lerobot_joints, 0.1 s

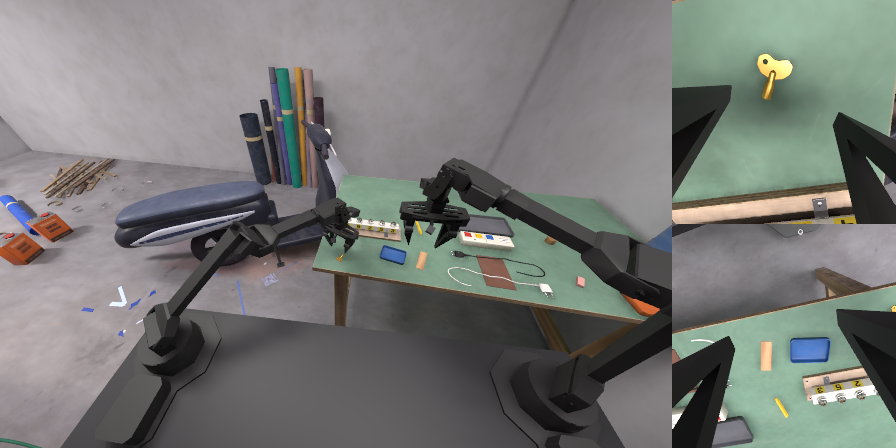R joints 50 6 76 1 97 52, 307 -169 1091, -1 2 -100, 4 100 2, 66. L joints 44 55 39 0 86 13, 478 66 857, 0 -1 -100, 51 86 -1, 66. Camera -124 10 1514, 74 8 -66, 11 -99 0
{"right_j1.pos": 50.1, "right_j2.pos": 5.9, "right_j3.pos": 76.0, "right_j4.pos": 1.1, "right_j5.pos": 97.5, "right_j6.pos": 52.3, "right_grip.pos": 100, "left_j1.pos": 43.8, "left_j2.pos": 55.2, "left_j3.pos": 38.9, "left_j4.pos": 0.4, "left_j5.pos": 85.5, "left_j6.pos": 13.2, "left_grip.pos": 100}

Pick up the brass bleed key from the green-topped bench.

{"right_j1.pos": 50.1, "right_j2.pos": 5.9, "right_j3.pos": 76.0, "right_j4.pos": 1.1, "right_j5.pos": 97.5, "right_j6.pos": 52.3, "right_grip.pos": 100, "left_j1.pos": 43.8, "left_j2.pos": 57.5, "left_j3.pos": 36.2, "left_j4.pos": 0.4, "left_j5.pos": 85.9, "left_j6.pos": 11.7, "left_grip.pos": 100}
